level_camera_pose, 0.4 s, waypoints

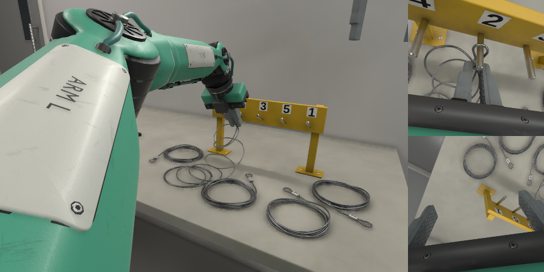R 347 -30 540, 0 100 0, -99 0 -14, 110. L 94 198 718, 39 82 42, 86 -16 -49, 10. Camera 333, 1 32 95, 100 -2 0
R587492385500600500401500486110 L523550429539582542586484451010

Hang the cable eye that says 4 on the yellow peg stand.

L524551431539582542586485451000
